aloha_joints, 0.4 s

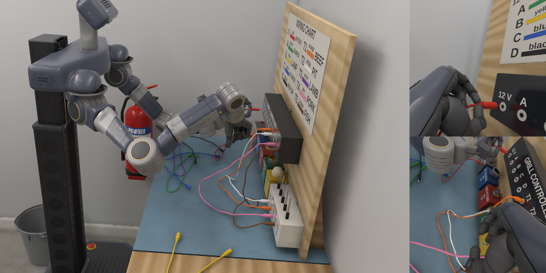R joints 38 80 -51 69 88 -95 -39, 563 -194 228, -1 -3 -100, 39 92 -3, 10, tips 18 29 106, 18 64 107, 6 43 74, -10 40 66, -21 39 60. L joints 1 46 -51 72 112 92 -59, 659 145 242, 91 33 -25, 8 -73 -68, 0, tips 17 -37 106, 19 -53 109, 6 -45 63, -10 -42 56, -22 -42 51. Torso joints 559. Base. Camera 465 -1362 786, 0 91 -41, 100 3 7
[0.011, 0.811, -0.883, 1.264, 1.960, 1.598, -1.024, 0.00, 0.017, -0.037, 0.106, 0.019, -0.053, 0.109, 0.006, -0.045, 0.063, -0.010, -0.042, 0.056, -0.022, -0.042, 0.051, 0.659, 1.397, -0.882, 1.210, 1.542, -1.659, -0.677, 0.10, 0.018, 0.029, 0.106, 0.018, 0.064, 0.107, 0.006, 0.043, 0.074, -0.010, 0.040, 0.066, -0.021, 0.039, 0.060, 0.559, 0.000, 0.000, 0.000]

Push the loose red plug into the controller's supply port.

[0.006, 0.820, -0.877, 1.237, 1.964, 1.587, -1.009, 0.00, 0.020, -0.055, 0.094, 0.023, -0.035, 0.095, 0.006, -0.045, 0.063, -0.010, -0.041, 0.056, -0.021, -0.041, 0.052, 0.658, 1.397, -0.882, 1.209, 1.542, -1.659, -0.677, 0.11, 0.018, 0.028, 0.106, 0.018, 0.065, 0.108, 0.006, 0.043, 0.074, -0.010, 0.040, 0.066, -0.021, 0.039, 0.060, 0.559, 0.000, 0.000, 0.000]
